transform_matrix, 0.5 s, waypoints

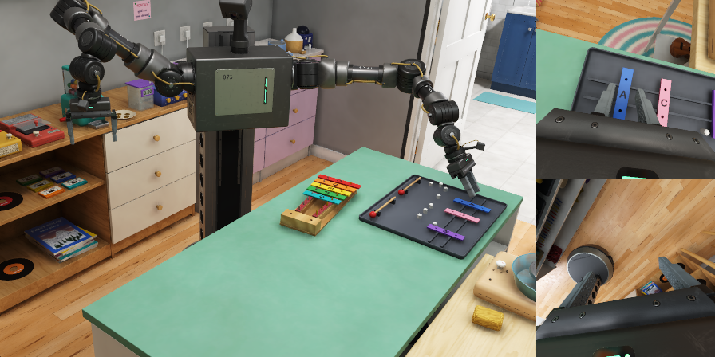R 350 -527 1027, 0 0 -100, 0 -100 0, 110. L 607 678 848, 49 35 -79, 58 -82 0, 36. Base. Camera 1994 -529 1688, -85 29 -44, 30 95 5
right matrix: 1.000 0.000 0.000 0.350 0.000 -1.000 0.000 -0.527 0.000 0.000 -1.000 1.027; gripper: 0.110
left matrix: 0.649 0.577 0.495 0.607 0.456 -0.816 0.354 0.678 0.609 -0.004 -0.793 0.848; gripper: 0.036
base: 0.000 0.000 0.000

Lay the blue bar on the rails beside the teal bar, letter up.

right matrix: 1.000 0.000 0.000 0.350 0.000 -1.000 0.001 -0.528 0.000 -0.001 -1.000 1.027
left matrix: 0.648 0.574 0.500 0.608 0.453 -0.819 0.353 0.676 0.612 -0.002 -0.791 0.802
